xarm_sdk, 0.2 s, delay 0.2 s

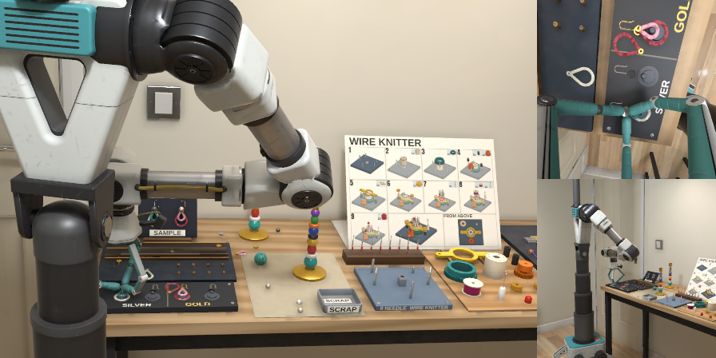R 278 0 1, 6 -1 -100, -99 12 -6, 9, tips 0 -11 166, 9 5 167, -10 6 167. Base. Camera -911 -409 720, 94 9 -33, 12 -99 7
arm.set_servo_cartesian([278.4, -0.5, 1.0, -176.7, -0.3, -96.7])
arm.set_gripper_position(43)
arm.move_thumb(0.0, -11.0, 166.4)
arm.move_index(9.0, 5.0, 166.6)
arm.move_middle(-9.6, 5.8, 166.7)
base.move(0.0, 0.0, 0.0)

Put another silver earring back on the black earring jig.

arm.set_servo_cartesian([278.3, -0.7, 1.8, -176.7, -0.3, -96.7])
arm.set_gripper_position(82)
arm.move_thumb(0.0, -15.1, 167.1)
arm.move_index(13.0, 7.8, 167.2)
arm.move_middle(-12.6, 7.8, 166.7)
base.move(0.1, 0.1, 0.0)
